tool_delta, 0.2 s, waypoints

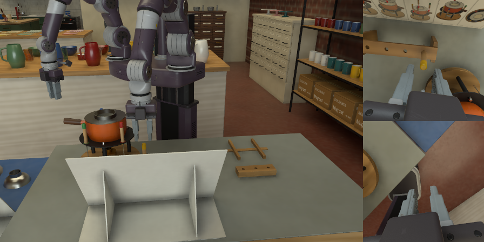R -565 407 1283, 0 100 0, -87 0 49, 25. L -131 435 915, 0 100 1, -100 0 -2, 34. Base. Camera 645, 0 38 92, 100 1 0

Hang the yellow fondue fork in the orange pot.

R500500500 L500500525500500500500 B500500500
